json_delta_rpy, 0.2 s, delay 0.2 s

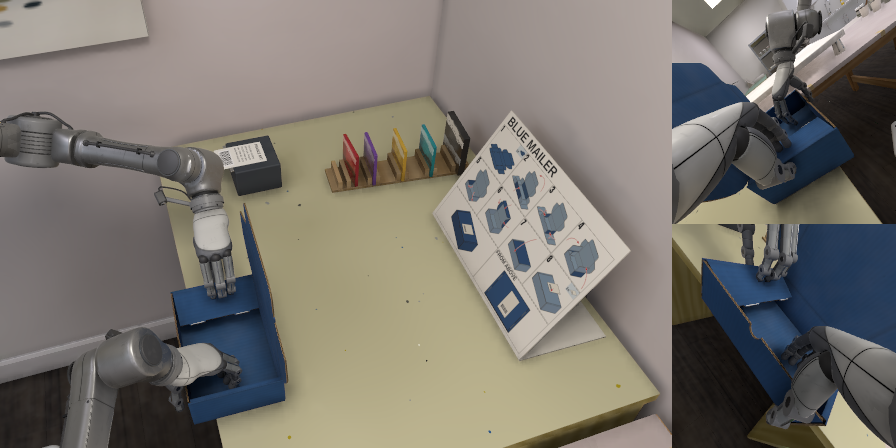R 513 -63 21, -6 -3 -100, 93 35 -6, 79, tips 11 4 134, 25 98 135, 7 99 135, -11 99 131. L 583 123 73, -1 -28 -96, 4 96 -28, 25, tips 16 -32 133, 24 -72 135, 6 -74 135, -11 -76 131. Base. Camera 534 -736 1074, 23 67 -71, 95 -32 1

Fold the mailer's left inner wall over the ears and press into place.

{"right": {"grip": 0.83}, "left": {"grip": 0.35, "thumb": {"thumb_x": -0.5, "thumb_y": 0.8, "thumb_z": -0.3}}}
